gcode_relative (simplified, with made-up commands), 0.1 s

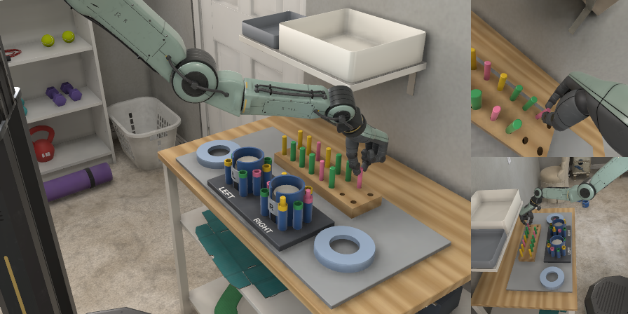R 773 16 107, 0 0 -100, 90 44 0, 0, tips 20 43 148, 21 71 149, 8 53 87, -14 49 77. Base. Camera 259 -1115 857, 13 85 -51, 98 -17 -4

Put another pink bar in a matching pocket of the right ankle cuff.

G91 G1 X0.0 Y0.0 Z0.0 A0.0 B0.0 C0.0 S6.0
M100 (thumb) -0.9 -6.8 1.7
M100 (index) -0.9 5.8 2.1
M100 (middle) 0.0 0.0 1.9
M100 (ring) 0.0 0.0 2.3
